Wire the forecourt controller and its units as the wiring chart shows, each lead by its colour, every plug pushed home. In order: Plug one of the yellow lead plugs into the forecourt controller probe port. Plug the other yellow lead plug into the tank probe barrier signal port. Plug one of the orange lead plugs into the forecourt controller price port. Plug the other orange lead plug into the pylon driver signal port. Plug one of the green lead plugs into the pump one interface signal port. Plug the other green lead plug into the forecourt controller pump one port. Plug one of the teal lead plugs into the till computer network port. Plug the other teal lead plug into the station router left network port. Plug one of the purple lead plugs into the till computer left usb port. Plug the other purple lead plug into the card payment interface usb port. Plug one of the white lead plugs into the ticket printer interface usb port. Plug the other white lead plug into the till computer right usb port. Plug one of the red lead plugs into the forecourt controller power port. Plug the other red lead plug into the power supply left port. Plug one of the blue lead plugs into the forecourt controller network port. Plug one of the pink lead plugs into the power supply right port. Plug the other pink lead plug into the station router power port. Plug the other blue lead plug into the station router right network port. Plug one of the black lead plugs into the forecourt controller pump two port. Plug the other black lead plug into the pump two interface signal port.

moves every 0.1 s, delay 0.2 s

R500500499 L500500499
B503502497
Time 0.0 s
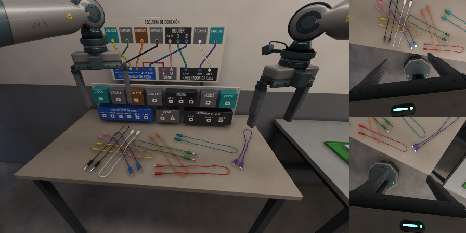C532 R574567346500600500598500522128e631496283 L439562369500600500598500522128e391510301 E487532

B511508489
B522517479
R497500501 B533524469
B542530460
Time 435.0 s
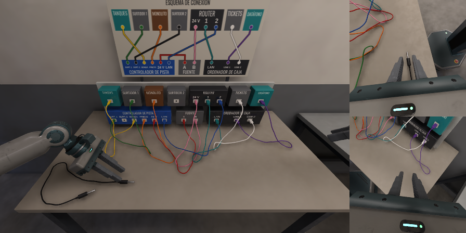C536 R635590341467582547582501557030e664563230 L445637333557582498497500400029e345590277 E500536

L499525499
L500518499
L500510499
hold
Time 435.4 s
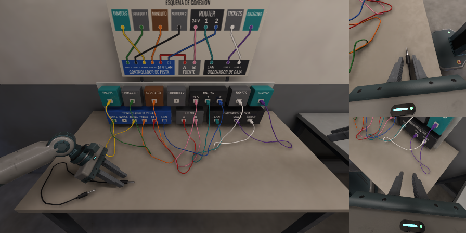C536 R635590341467582547582501557030e664563230 L445646333557582499499500400029e345594275 E500536

hold
hold
L500503499500500500471
hold
hold
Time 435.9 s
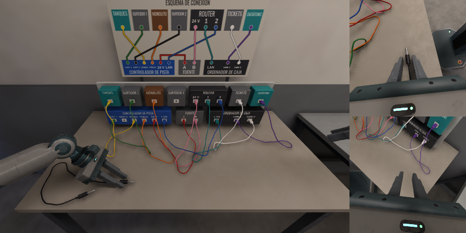C536 R635590341467582547582501557030e664563230 L445647333557582499499500400029e345594275 E500536

L500503499
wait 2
L498492501500499500500
L495479505500497500500
L490464515500490500500
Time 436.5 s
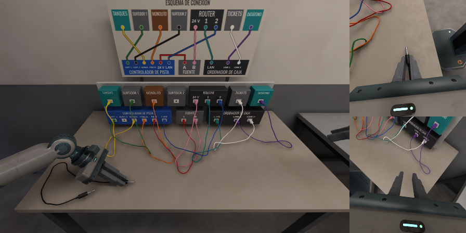C536 R635590341467582547582501557030e664563230 L445647333557582499499500400013e345594275 E500536

L485456526500482500500
L479458538500473500500
L474465546501467500500
L472474550501462499500
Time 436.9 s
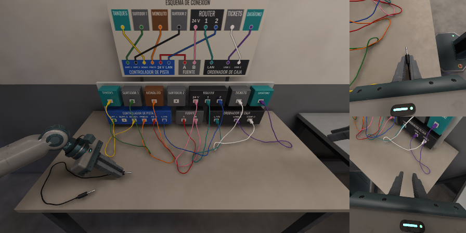C536 R635590341467582547582501557030e664563230 L441634341556582509516500401013e343588275 E500536

L472481552501460500500
L474486553501459500500e502496508
L477489554501458500500e508500517
L481493555501458500500
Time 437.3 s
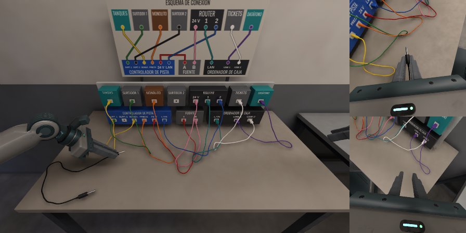C536 R635590341467582547583501557030e664563230 L432627358547582533557500418013e343585275 E500536

L486496556501458500500
L491501558501459500500
L495504560501460500500
L498511562501463500500
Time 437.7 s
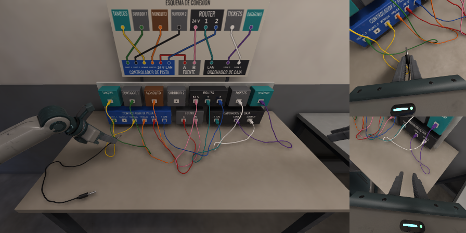C536 R635590341467582547583501557030e664563230 L427625375530582549586500449013e346587282 E500536

L499516563501466501500
L496521558500474501500
L493521551501483501500
L491515539501491501500
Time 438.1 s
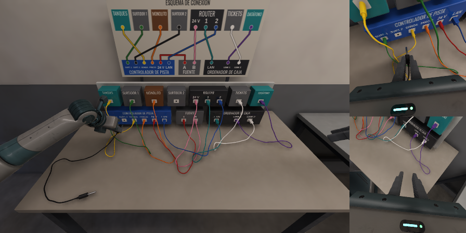C536 R635590341467582547583501556030e664563229 L426630398505582557600499492013e364596301 E500536

L492510528
L495505516
hold
hold
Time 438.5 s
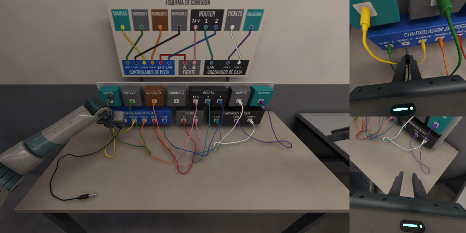C536 R635590341467582547583501556030e664563229 L423634409500582558600500500013e370597306 E500536

hold
hold
hold
hold
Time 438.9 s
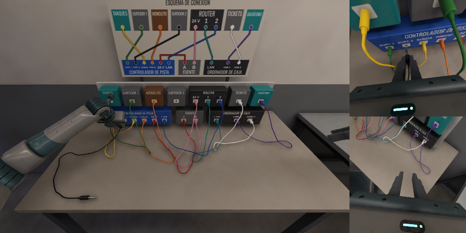C536 R635590341467582547583501557030e664563229 L423634410500582558600500499013e371598307 E500536

hold
L500500500
L500499503
L500499505
L500499506
L500500506
L500500507
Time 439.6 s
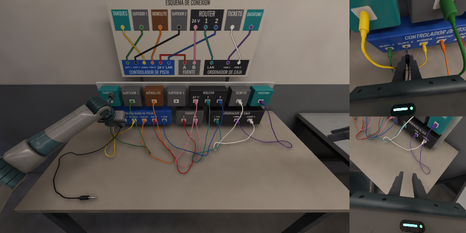C536 R635590341467582547583501557030e664563229 L423634411500582558600500499013e371598307 E500536

L500500507
L500500507
L500500506
L500500506
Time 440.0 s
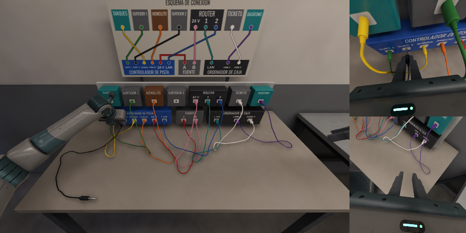C536 R635590341467582547582501557030e664563229 L423634414500582558600500499013e373597309 E500536

L500500507
L499500509e503496505
L500500508
L500499508
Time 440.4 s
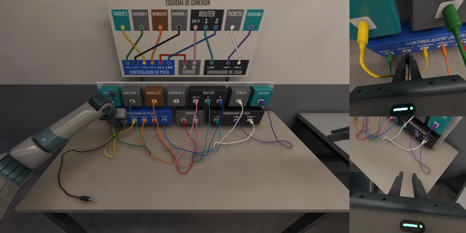C536 R635590341467582547582501557030e664563229 L423634416500582557600500499013e374597310 E500536

L499500510
L499500512
L499500513
L500500512
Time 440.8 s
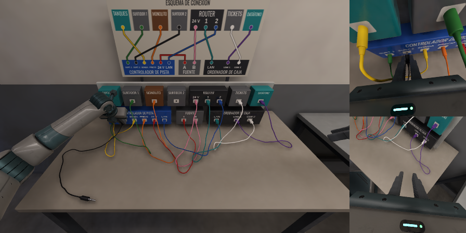C536 R635590341467582547582501557030e664563230 L423634418500583556600500499013e375596312 E500536

L500500510
hold
hold
hold
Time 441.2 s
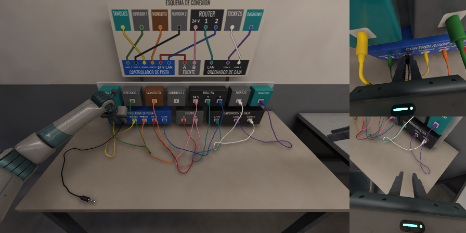C536 R635590341467582547582501557030e664563230 L423634420500583556600500499013e377595314 E500536

L499500503501500500500
L499500500501500500517
L499500499
L500500499501500500500
hold
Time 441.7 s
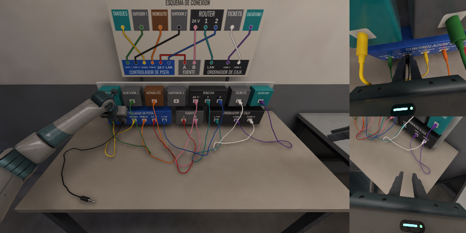C536 R635590341467582547582501557030e664563230 L423634420500583556600501499027e376595313 E500536

L499497497
L499490492
L499480486500502499500
L499466474500507499500
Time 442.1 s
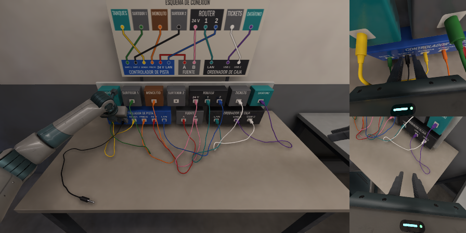C536 R635590341467582547582501557030e664563229 L423633419500583556600501499030e376595312 E500536

L498456464500514500500
L498454453500521500500
L496457444500526500500
L495466438500530500500
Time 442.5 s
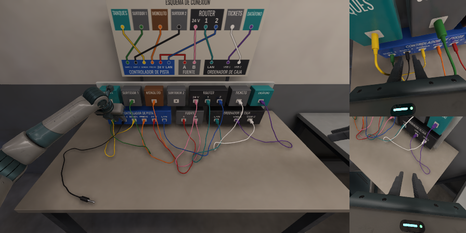C536 R635590341467582547582501557030e664563229 L423622410505582556599500490030e367590307 E500536

L494475434499532500500e454481452
L494485433499534499500e457482449
L493491432499535499500
L493498432499537499500
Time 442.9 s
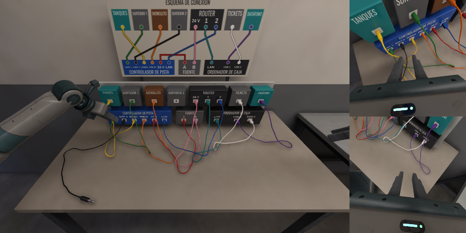C536 R635590341467582547582501557030e664563229 L421611390523582552591501458030e352584293 E500536

L493501432499538499500
L493504432499538499500
L493506433500538499500
L493509432500538499500
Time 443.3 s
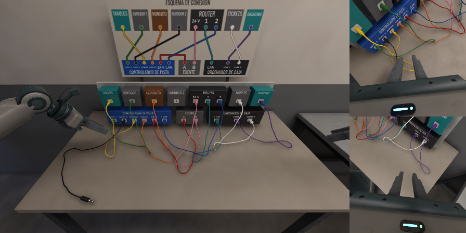C536 R635590341467582547582501557030e664563229 L419611368542582538566501425030e341579276 E500536

L492511432500538499500
L492515431499537499500
L492518431499536499500
L492524431499534499500
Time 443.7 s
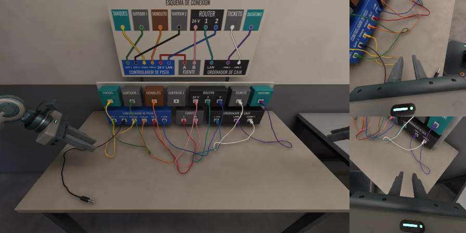C536 R635590341467582547582501557030e664563230 L416614346554582517529501404030e336575263 E500536

L491529434499532500500
L493536445499527500500
L495539460499522500500
L497536477500515500500
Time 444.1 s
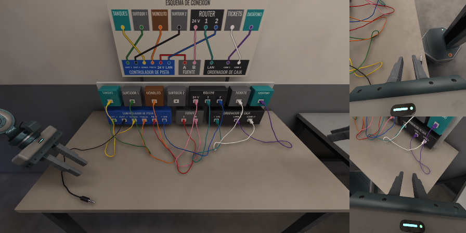C536 R635590341467582547582501557030e664563230 L414620327557582497495501400030e333572255 E500536

L498529488500510500500
L499517495
hold
L500502499
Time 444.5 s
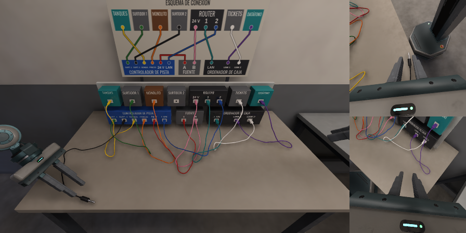C536 R635590341467582547582501557030e664563229 L412633316555582485473500404030e333574253 E500536

hold
hold
L500513499500500500497
L501525499500501500500
L501533499
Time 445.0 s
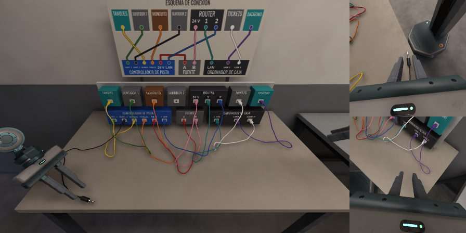C536 R635590341467582547582501557030e664563230 L412634316555582484472500404030e333575253 E500536

L500532499e502508503
L499525499
L500518499
L500510499
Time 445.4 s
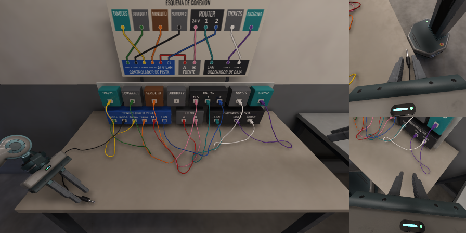C536 R635590341467582547582501557030e664563229 L413644316555582483471500404027e334578254 E500536

hold
L500503499500500500473
hold
hold
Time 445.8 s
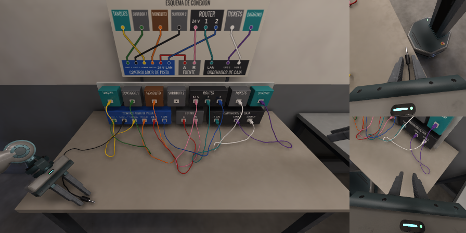C536 R635590341467582547582501557030e664563230 L413647316555582484471500404027e334579254 E500536

L500503499
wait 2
L499491501
L498478505500498500500
L501460516500493500500
L506448526500488500500
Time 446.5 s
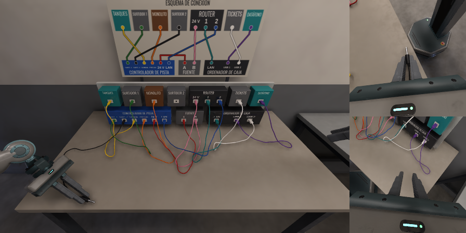C536 R635590341467582547582501557030e664563230 L412646316555582483471500404013e334578254 E500536

L514444537500482500500
L521446545500478500500
L528451550500474499500
L532456552500472499500
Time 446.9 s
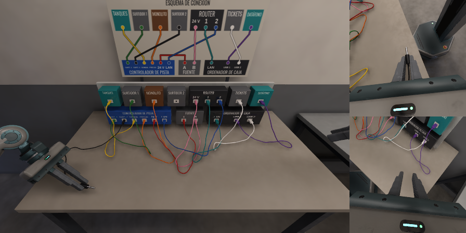C536 R635590341467582547583501557030e664563230 L415630326556582492486500401013e335577259 E500536

L536461552501469499500
L539465552501468500500
L542468551501467500500
L543471550501467499500
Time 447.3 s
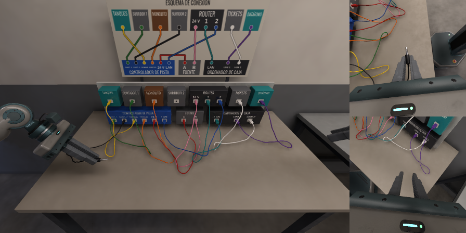C536 R635590341467582547583501556030e664563229 L426615343556582510519499402013e340580272 E500536

L545474548501466499500e531503556
L546476547501466499500
L548478546501466500500
R500500499 L549480545501467500500
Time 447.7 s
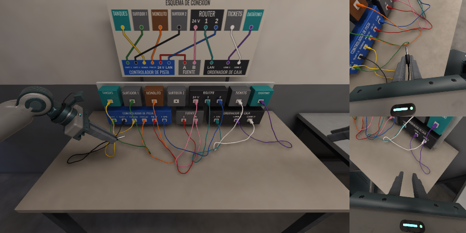C536 R635590341467582547583501556030e664563229 L438607358550582528550500413013e347582285 E500536

L551483543501467500500
L552485542501468500500
L554487541501469500500
L556490540501470500500
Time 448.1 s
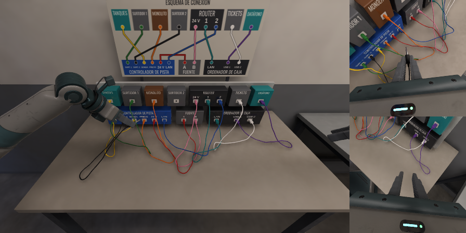C536 R635590341467582547583501556030e664563229 L457599375533582547581500442013e369581313 E500536

L558493539501471500500
L560497537501473500500
L562502536500475500500
L562508535500479500500
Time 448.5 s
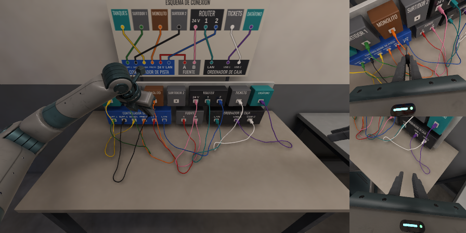C536 R635590341467582547583501556030e664563229 L474596387518582555595500469013e389578326 E500536

L553512535501484500500e571494518
L541516533501490500500e555496511
L524513530
L511510525
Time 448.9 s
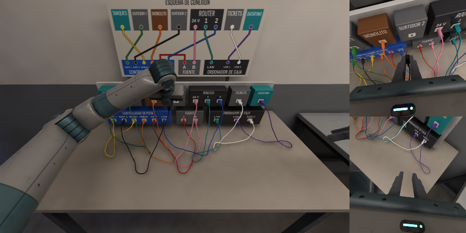C536 R635590341467582547583501556030e664563229 L496598401502582557600500496013e422575337 E500536

L502506516
hold
hold
hold
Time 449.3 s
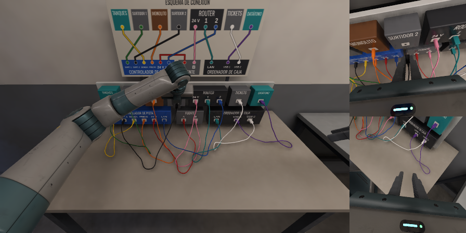C536 R635590341467582547583501556030e664563229 L501601409500582558600500499013e427575338 E500536

L499500499
hold
L499500500
L498500502
L498500505
L498499506
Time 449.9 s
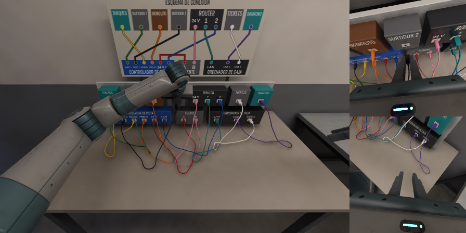C536 R635590341467582547583501557030e664563229 L501601409501582558600500499013e427575338 E500536

L499499506
L499499506
L499500505
L499500503
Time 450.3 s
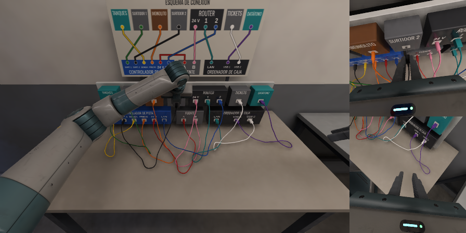C536 R635590341467582547583501557030e664563229 L501601411501582558600500499013e428574338 E500536

hold
hold
hold
L499500500
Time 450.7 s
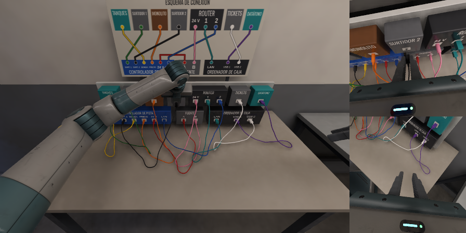C536 R635590341467582547582501557030e664563229 L501601413501582558600500499013e428574338 E500536

L499500503
L499500505
L499500506
L499500507
L499500508
L499500508
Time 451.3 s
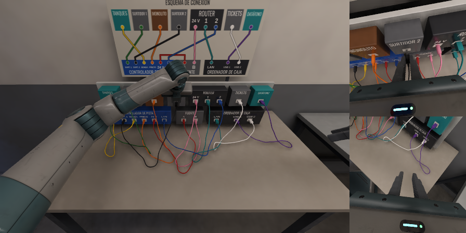C536 R635590341467582547583501557030e664563229 L501601414501582557600500499013e429574339 E500536

L499500508
L499500509
L499500511
L499501513
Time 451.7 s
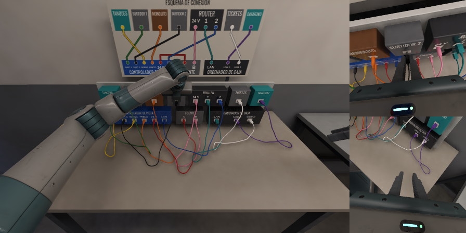C536 R635590341467582547583501557030e664563230 L501601416501582557600500499013e431573339 E500536

L499500511
L499500509501500500500
L499500507
hold
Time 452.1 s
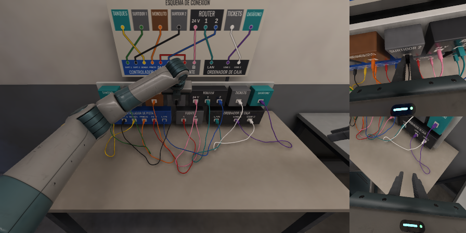C536 R635590341467582547582501557030e664563230 L501601419501582557600500499013e431573339 E500536

hold
L499500503501500500500
L499500500500500500516
L499500499
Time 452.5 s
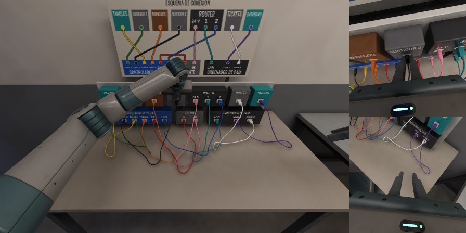C536 R635590341467582547583501557030e664563230 L501601419500583556600500499013e432572339 E500536

hold
hold
L498497496
L498493489
